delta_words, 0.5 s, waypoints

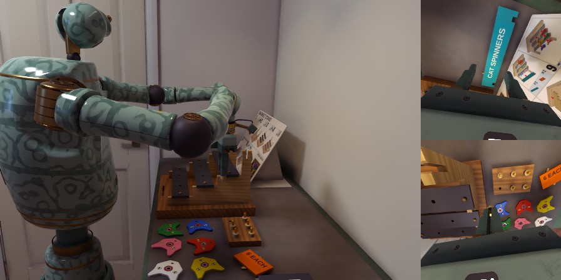R 46 330 930, 1 100 0, 24 -1 -97, 5. L 45 353 1438, 0 100 0, 99 0 15, 63. Base. Camera 504, 0 24 97, 100 -2 0

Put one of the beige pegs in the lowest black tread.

R left 98 up 6 away 140 ccw 34 tipleft 1 close 5 L right 1 B500500500
